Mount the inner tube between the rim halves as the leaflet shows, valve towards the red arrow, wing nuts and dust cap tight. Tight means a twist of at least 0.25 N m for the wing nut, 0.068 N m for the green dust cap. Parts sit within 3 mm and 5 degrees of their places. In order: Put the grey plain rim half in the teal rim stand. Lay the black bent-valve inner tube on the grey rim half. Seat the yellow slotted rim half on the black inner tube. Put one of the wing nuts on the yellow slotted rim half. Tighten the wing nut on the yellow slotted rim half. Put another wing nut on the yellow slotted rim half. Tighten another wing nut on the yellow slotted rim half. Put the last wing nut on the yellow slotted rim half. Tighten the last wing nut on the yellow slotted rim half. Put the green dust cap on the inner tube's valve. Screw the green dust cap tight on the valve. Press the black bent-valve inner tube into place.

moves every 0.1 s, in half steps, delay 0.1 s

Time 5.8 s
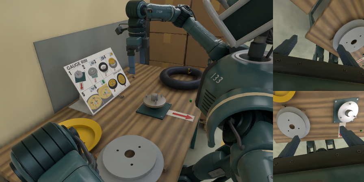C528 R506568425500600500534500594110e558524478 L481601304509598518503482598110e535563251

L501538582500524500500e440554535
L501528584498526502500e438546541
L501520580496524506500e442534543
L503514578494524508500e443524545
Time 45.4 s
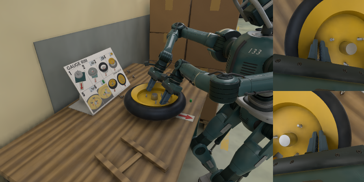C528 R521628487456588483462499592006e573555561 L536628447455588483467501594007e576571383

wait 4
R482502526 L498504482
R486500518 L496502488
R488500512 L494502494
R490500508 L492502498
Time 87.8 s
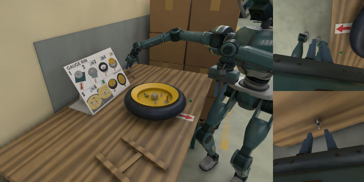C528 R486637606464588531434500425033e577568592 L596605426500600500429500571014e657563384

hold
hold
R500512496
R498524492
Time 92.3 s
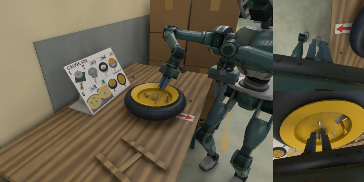C528 R539620474460588475552500415016e560559561 L596605426500600500429500571014e657564384

R502502494500498500500
hold
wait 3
R500498502
hold
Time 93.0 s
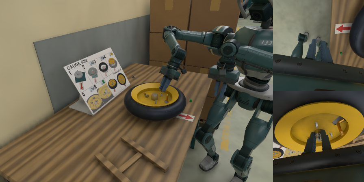C528 R539620473460588475553500415016e560559560 L596605426500600500429500571014e657564384

R500498502
hold
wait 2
R498502500
R498508498
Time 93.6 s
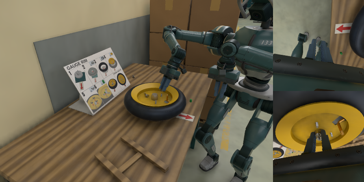C528 R539620474460588475553500415016e560559561 L596605426500600500429500571014e657564384

R496512498
R496512498
R498510500
R500510500500502500500
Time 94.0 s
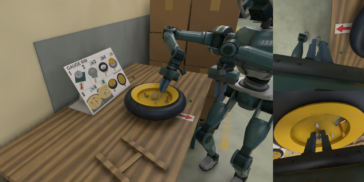C528 R538622473460588475553500415016e559560560 L596605426500600500429500571014e657564384

R500510500500514500500
R500510500500524500500
R500510500500530500500
R500510500500532500500
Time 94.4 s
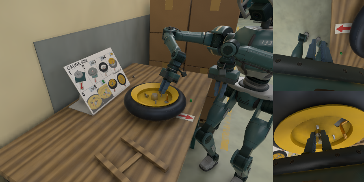C528 R538624473458588479545500411016e559560558 L596605426500600500429500571014e657564384

R500510500500532500500
R500510500500526500500
R500508500500514500500
R500508500
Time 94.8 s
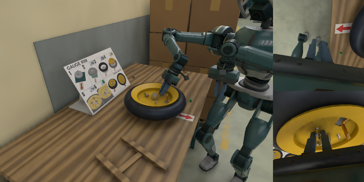C528 R538627474454588489524500403016e557562552 L596605426500600500429500571014e657564384

R500508500
R500508498
Re500496496
R500500500500500500500
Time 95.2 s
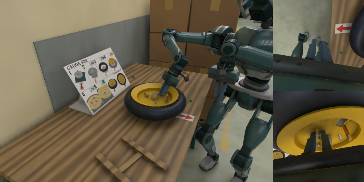C528 R538627474454588489523500403016e557562552 L596604426500600500429500571014e657564384

R500500498
hold
hold
hold
hold
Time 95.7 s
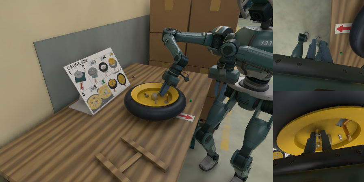C528 R538627474454588490523500403016e557561551 L596605426500600500429500571014e657564384

R500502498500504500500
R500502498498530500500
R500504498498558498500
R500506498498574498500
R500506498498578500500
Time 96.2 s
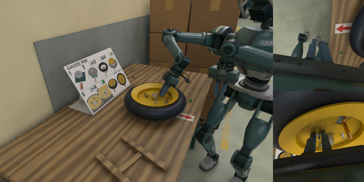C528 R538627474453588499502500400016e557561546 L596605426500600500429500571014e657564384

R500506498498578500500
R500506498498572500510
R500506496498546500507
R498506496498518500500
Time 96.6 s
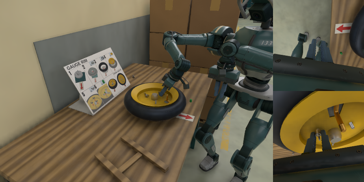C528 R538627474459588524449501414016e556564534 L596605426500600500429500571014e657564384

hold
R500496500
R500488500
R500476500498496498497
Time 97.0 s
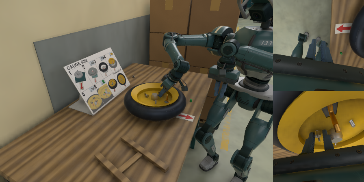C528 R538628474462588527443500418023e556564532 L596605426500600500429500571014e657564384

R502468502496480494500
R506470504492460486492
R510484510492434472500
R512494512492410462495
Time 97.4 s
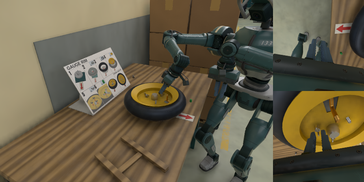C528 R538622474463591519455500411012e556562537 L596605426500600500429500571014e657564384

R514500512496402458500e507500574
R516502512502400458495
R514504508506410464500
R512512508510426470500
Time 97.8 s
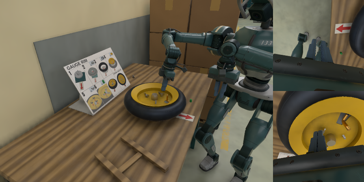C528 R542622477489599498528501404000e557563552 L596605426500600500429500571014e657564384

R506516504508456484500
R504520498
R508514486
R512506472500500500500
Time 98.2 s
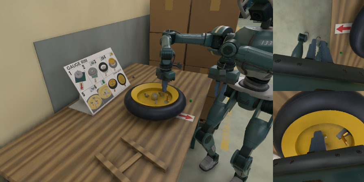C528 R543625477500600500553500415000e557564550 L596605426500600500429500571014e657564384

R504500462
R490500462
R474500468
R466502478
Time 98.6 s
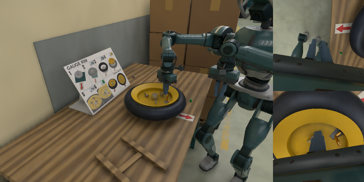C528 R543625470500600501553500415000e556565542 L596605426500600500429500571014e657564384

R462500496
R464500514
R470500526
R478500530
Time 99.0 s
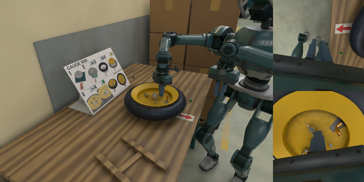C528 R536625470501600500553500415000e556565542 L596605426500600500429500571014e657564384

R484500538
R500500542
R518500536
R530500526
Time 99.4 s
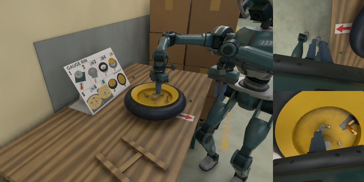C528 R534625477500600500553500415000e557565549 L596605426500600500429500571014e657564384

R540502510
R542502496e500494502
R536500478e498492486
R528500466
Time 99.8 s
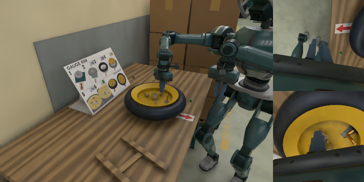C528 R541626479500600500553500415000e557565551 L596605426500600500429500571014e657563384

R516500458
R500500456
R482502464
R470500474
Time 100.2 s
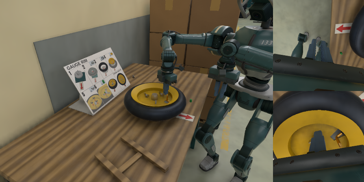C528 R544626472500600500553500415000e556564544 L596605426500600500429500571014e657564384

R462500490
R462500502
R474500508
hold
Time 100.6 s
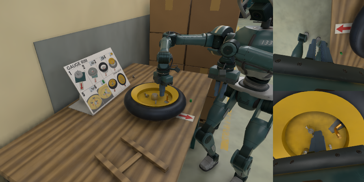C528 R538626469500600500553500415000e556565540 L596605426500600500429500571014e657564384

hold
hold
R490500512
R484500526
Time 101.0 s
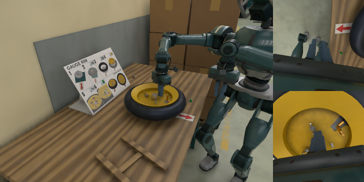C528 R536626469500600500553500415000e556565541 L596605426500600500429500571014e657564384

R482500538
R488500542
R508500538
R526500530
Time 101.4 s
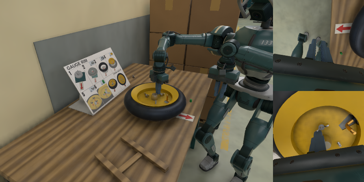C528 R534626476500600500553500415000e557565548 L596605426500600500429500571014e657564384

R538502516
R544502504
R540500486
R530500472
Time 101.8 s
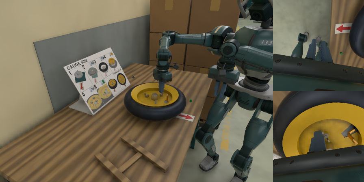C528 R540626479500600500552500415000e557565551 L596605426500600500429500571014e657564384

R520500460
R510500456
R490500460e496496458
R472500470e498496468
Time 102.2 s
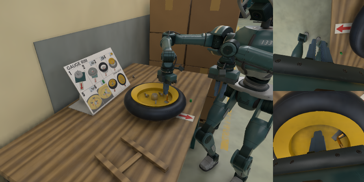C528 R544626472500600500553500415000e556565543 L596605426500600500429500571014e657564384

R462500482e500496480
R460500494
R466500512
R474500528
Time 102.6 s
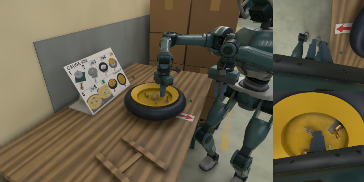C528 R538626468500600500553500415000e556565540 L596605426500600500429500571014e657564384

R478500538
R482500542
R500502538
R522502530
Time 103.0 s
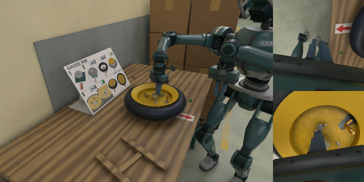C528 R533626475500600500553500415000e556565545 L596605426500600500429500571014e657564384

R536500524
R542500516
R540500496
R532500476
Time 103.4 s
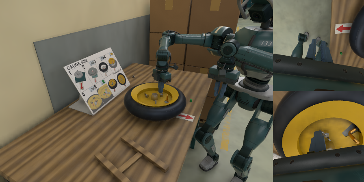C528 R539626480500600500553500415000e557565552 L596605426500600500429500571014e657564384

R526500462
R520500456
R500500458
R478502466
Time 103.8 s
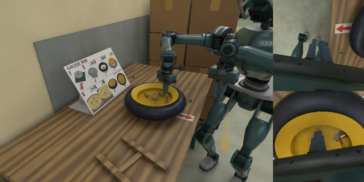C528 R545626472500600500553501415000e556565544 L596605426500600500429500571014e657564384

R464502474
R460502484
R464500504
R470500524
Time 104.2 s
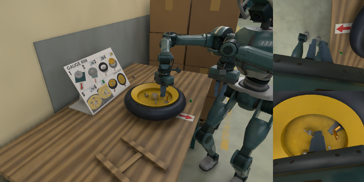C528 R539627468500600500553500415000e556566540 L596605426500600500429500571014e657564384

R474500536
R478500538
R494500538
R514500536e504492536
